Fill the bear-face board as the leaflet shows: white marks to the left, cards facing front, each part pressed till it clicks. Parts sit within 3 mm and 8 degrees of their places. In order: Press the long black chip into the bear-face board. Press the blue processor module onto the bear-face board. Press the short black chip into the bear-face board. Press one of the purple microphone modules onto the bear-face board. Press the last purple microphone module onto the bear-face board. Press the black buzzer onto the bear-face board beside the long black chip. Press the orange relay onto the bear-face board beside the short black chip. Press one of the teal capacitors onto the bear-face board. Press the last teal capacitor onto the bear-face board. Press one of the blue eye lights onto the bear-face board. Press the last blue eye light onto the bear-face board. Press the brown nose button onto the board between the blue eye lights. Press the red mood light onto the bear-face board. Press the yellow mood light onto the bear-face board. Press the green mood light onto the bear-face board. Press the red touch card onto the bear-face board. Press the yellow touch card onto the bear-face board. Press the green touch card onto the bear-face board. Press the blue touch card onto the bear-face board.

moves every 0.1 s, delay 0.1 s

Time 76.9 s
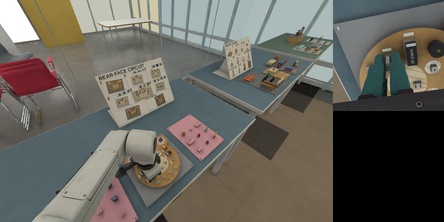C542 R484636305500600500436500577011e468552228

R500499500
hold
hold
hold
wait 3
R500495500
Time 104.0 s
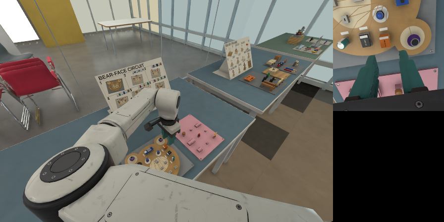C542 R507627347500600500436500576033e472550274

R540503535
R534507530
R527510523
R516511514
R507510506
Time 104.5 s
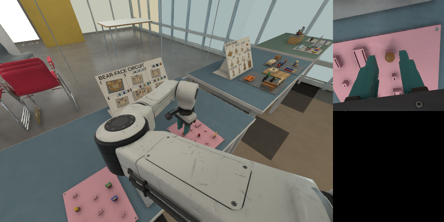C542 R522630361500600500436500577033e482554291

R502506501
R501502500
hold
hold
R500507500
R500513500
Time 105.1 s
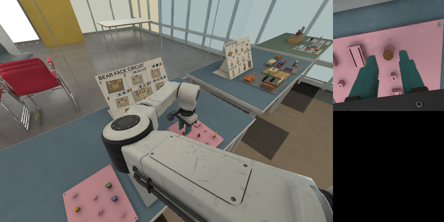C542 R523632361500600500436500577033e483556291

R500514500
R500510500
R500506500
hold
hold
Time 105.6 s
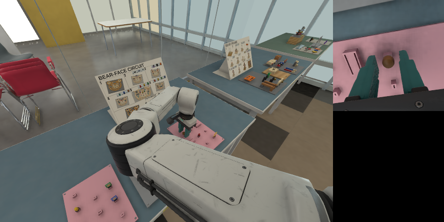C542 R523638361500600500436500576033e484559291

R500499499500500500467
hold
R500500500
hold
hold
hold
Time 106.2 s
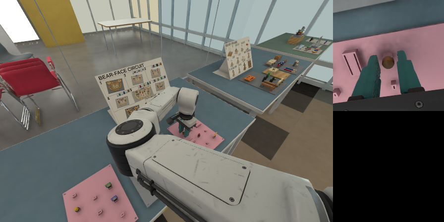C542 R523638361500600500436500576019e484559291

hold
hold
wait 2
R500495500
R500491499e498492501
R499484498
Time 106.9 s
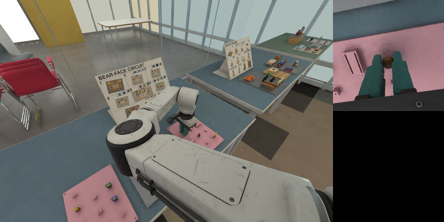C542 R523636361500600500436500577016e484557291

R496480495
R487480485
R477482474
R469487465e475489461
R465491460e475489455
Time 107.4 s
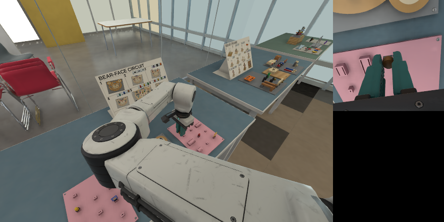C542 R514627351500600500436500576016e476552280

R463496458e478492452
R463499457e482495450
R464502458e486496451
R465506460e490499454
R471510468e494502462
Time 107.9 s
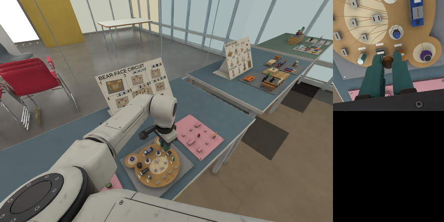C542 R495627329500600500436500576016e467549254

R479512476e497502473
R489512487
R496511495
R500507499
hold
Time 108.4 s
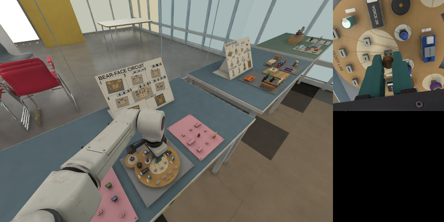C542 R490633322500600500436500577016e467551247

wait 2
R500500500
R500501500
R500503500
R500504500
R500505500
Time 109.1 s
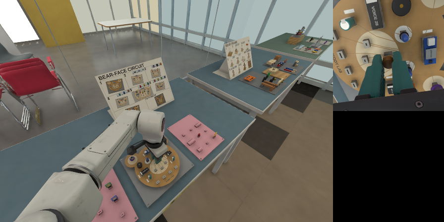C542 R490634322500600500436500576016e467552247

R500506500
R500507500
R500508500
hold
R500505500
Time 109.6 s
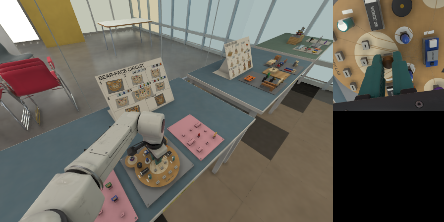C542 R489636322500600500436500576016e467553247

hold
hold
R500502500500500500510
R500500500500500500509
R500499500
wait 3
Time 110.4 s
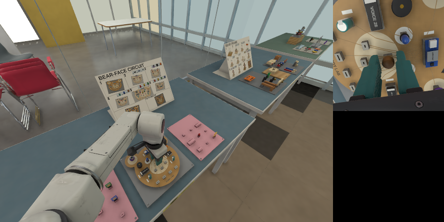C542 R489635322500600500436500576025e467553247

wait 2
R500494500
R501488500
R505484503
R511482507
R523484516
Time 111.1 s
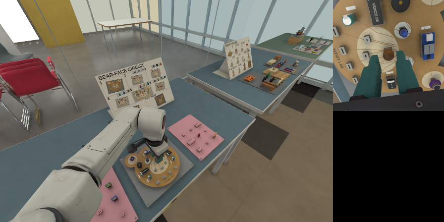C542 R492629324500600500435500576025e466550248

R534487523e504495534
R542491528
R543493529
R545496530
R545498531e517504546
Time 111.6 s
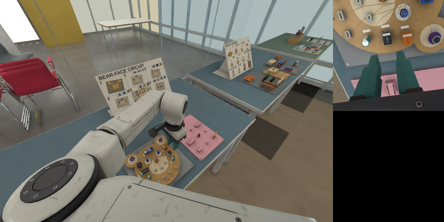C542 R512625338500600500435500576025e471551269

R545500531e520503546
R544502530e523506544
R544505529e526506543
R543507528
R536509525
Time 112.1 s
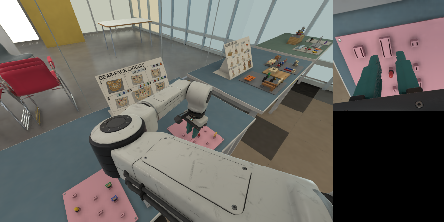C542 R535627354500600499435501576025e483553292

R528511519
R516512511
R507510504
R501506501
hold
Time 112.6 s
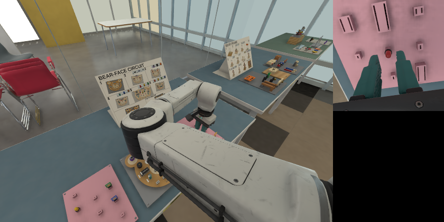C542 R543632360500600500435500576025e490557299

hold
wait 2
R500507500
R500515500
R500516499
R500511500
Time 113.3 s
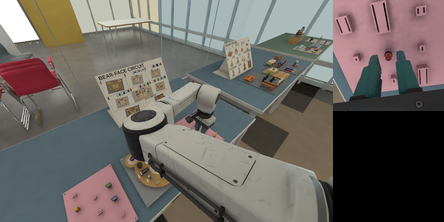C542 R543636360500600500436500577025e491560299

R500506500
hold
hold
R500499500500500501475
hold
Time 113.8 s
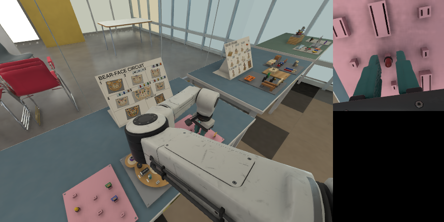C542 R543638360500600500436500576025e491561299

R501499500500500500500
hold
hold
hold
hold
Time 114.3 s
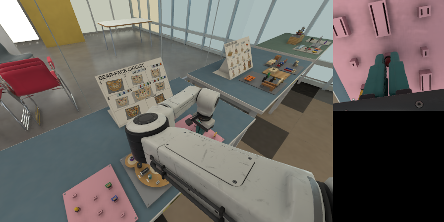C542 R543638360500600500436500576008e491561299

hold
R500496500
R500492500e497493500
R499485499e495489500
R496480496e492488497
R486479488e484488487
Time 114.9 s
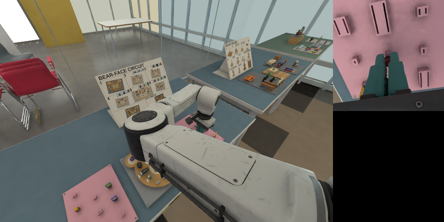C542 R543634360500600500436500576008e489557298

R475481479e477488476
R466485471e471489465
R462489467e471492459
R459493465e472492455
R458495464e475492453
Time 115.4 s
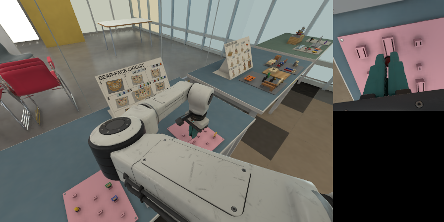C542 R527626346500600500436500576008e476552280

R458497464e478493451
R458499464e481492450
R459501464
R459503465
R459505466
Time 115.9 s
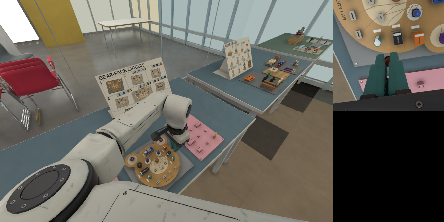C542 R506625327500600500436500576008e467548254

R462508467e495496456
R469511473e498498466
R477513480e500502475
R488513489e501505487
R496511496
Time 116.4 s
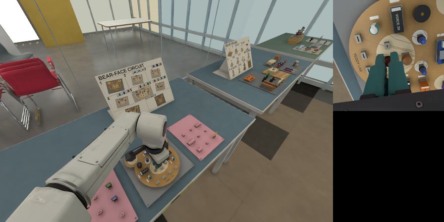C542 R489631313500600500435500576008e466549237

R500507500
hold
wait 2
R500500500
R500501500
R500503500
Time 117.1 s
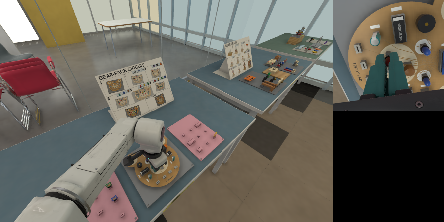C542 R489633313500600500436500576008e466550237

R500504500
R500505500
R500506500
R500507500
R500508500
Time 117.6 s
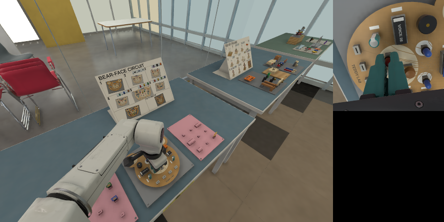C542 R489635313500600500435500576008e466551238

hold
hold
R500502500500500500510
R500500500500500500509
R500499500
hold
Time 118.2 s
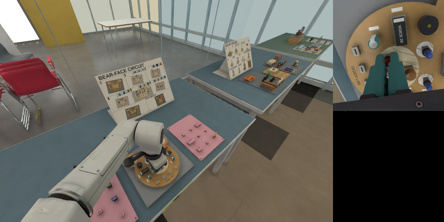C542 R489636313500600499436500576015e467551238

hold
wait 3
R500495500
R500489499500500500508
R496483498
R490481495
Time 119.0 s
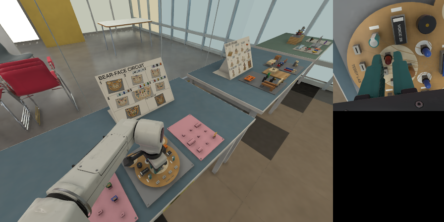C542 R489633312500600500436500576017e466549237

R478483489
R467486483e499485475
R458489479e501487471
R454492477e504497468
R453496475e507508468
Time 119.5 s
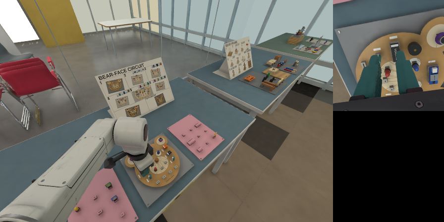C542 R473625304500600500436500576025e467544224

R453498475e506505474
R452499476e504499481
R452500476e504498483
R452501476e504499486
R452503476e503500491
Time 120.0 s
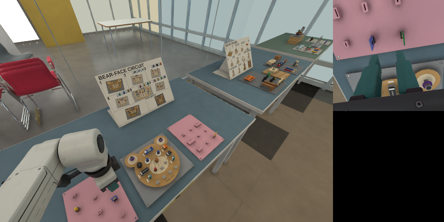C542 R448624291500600500436501576025e469545214

R454506477e502503495
R456508477e501505499
R463510480e501506501
R471512485e501507503
R483513492e501507503
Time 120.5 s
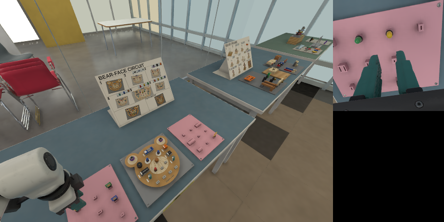C542 R426628279501600500435501576025e470548214

R493510497
R499505500
R500502500
hold
hold
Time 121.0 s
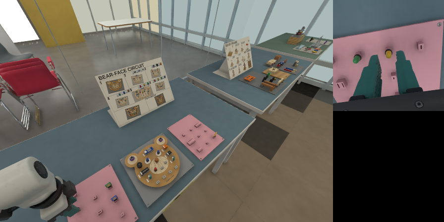C542 R423632278500600499436500576025e470549215

hold
R500507500501500500500
R500514500
R501516500
R501511500
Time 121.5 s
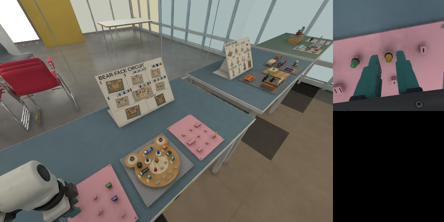C542 R423636278500600500436500577025e470552215

R500506500
hold
hold
R500499500500500500475
hold
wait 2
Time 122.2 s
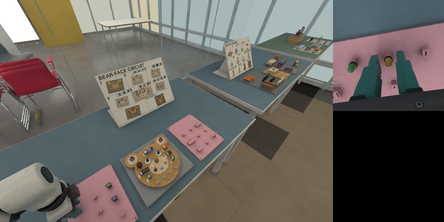C542 R423638278500600500436500576021e471553216

hold
hold
hold
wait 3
R500496500
R501492500
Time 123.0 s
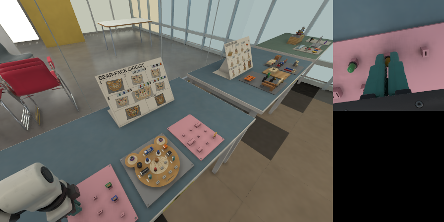C542 R423638278500600500436500576008e470553215

R501485500
R504481502
R516479507e499485493
R528481514e499485494
R539484519e499489496
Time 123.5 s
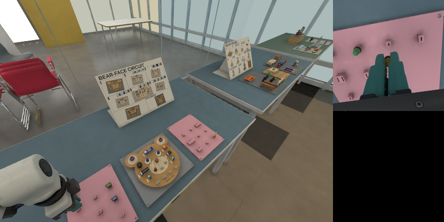C542 R429629281500600500436499576008e470547213

R545488522e499493499
R548492523e498496504
R548494524e497497508
R549496524
R549497524
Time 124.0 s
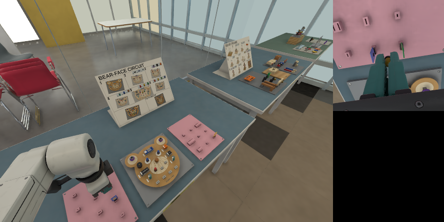C542 R454624294500600500435500576008e469545215

R549499524
R549500524e496504523
R549502524e496505526
R549504524e496506528
R547507523
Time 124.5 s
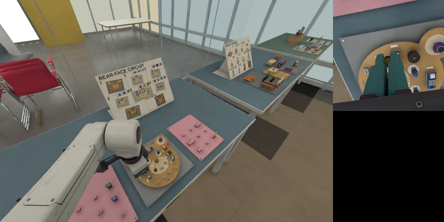C542 R479625307500600500435500576008e467548227

R544508522
R536512518
R527514513
R514514507
R506511502
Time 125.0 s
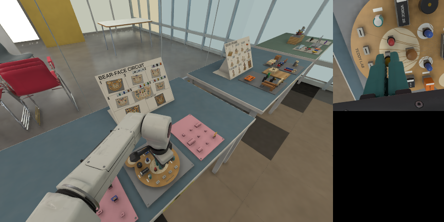C542 R496631315500600500436500576008e467554239

R501506500
hold
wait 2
R500501499
hold
R500503500
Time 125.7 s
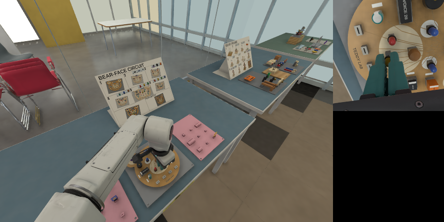C542 R496633315500600500436500576008e468556239

R500504500
R500505500
R500506500
R500507500
R500508500
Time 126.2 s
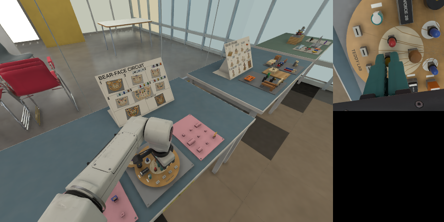C542 R496635315500600500436500576008e468557240

hold
hold
R500502500500500500510
R500500500500500500509
hold
R500499500
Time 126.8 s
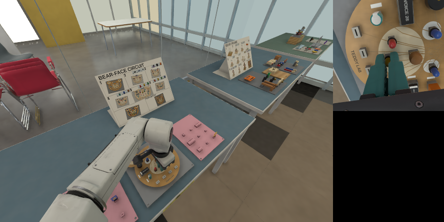C542 R496636315500600500436500576017e468557240

R500499500
hold
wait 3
R500494500
R499487499500500500508e497489500
R495482496
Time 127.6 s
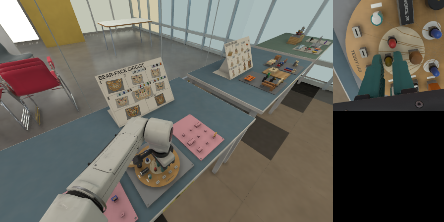C542 R496634315500600500436500576017e467555239

R490481492
R478482484
R467485476
R459490470
R456493468e504488460
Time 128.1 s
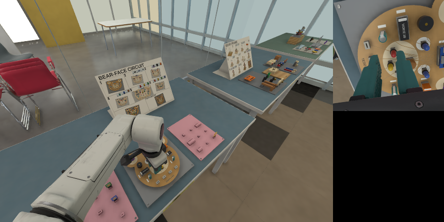C542 R485625307500600500436500576025e467548226

R455495467e505486463
R455497466
R455499467
R454500467
R454502467e510505475
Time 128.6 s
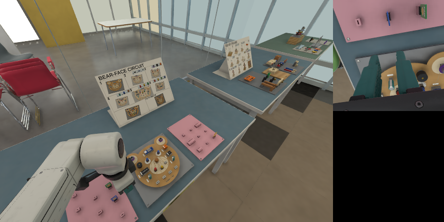C542 R461624289500600500436500576025e471544208

R455503467e511512478
R456506467e509510483
R457508469e506505489
R463511473e504503493
R471512479
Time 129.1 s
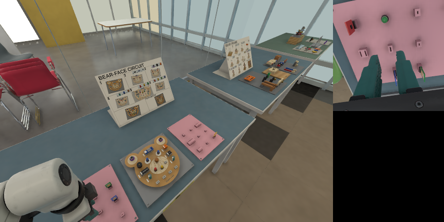C542 R438627272501600500435500576025e475548201

R483513487
R493511495
R499507499
hold
hold
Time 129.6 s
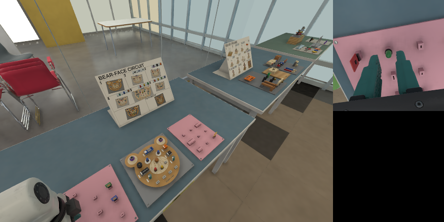C542 R432632267500600500436500576025e476551201

hold
R500507500
R500514500
R501516500
R500512500
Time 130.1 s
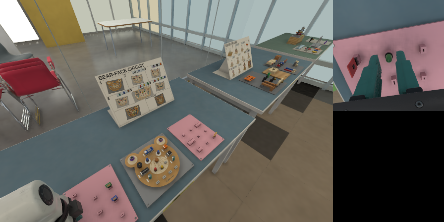C542 R432637267500600500435500576025e476553201

R500506500
hold
hold
R500500500500500500475
hold
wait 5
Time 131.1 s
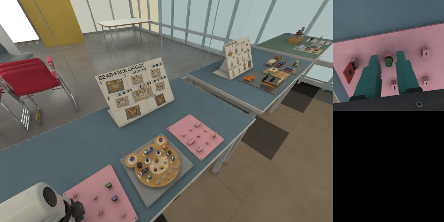C542 R432638267500600500436500576025e476555202

hold
hold
hold
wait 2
R500495500
R501491500
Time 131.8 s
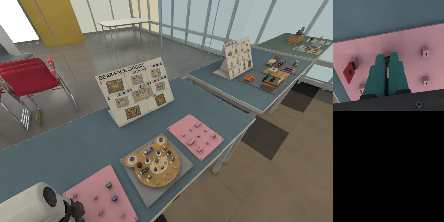C542 R432638267500600500436500576008e476554202

R502484501
R505480504
R515478512e497486499
R527481521e496487502
R537484529e495492507
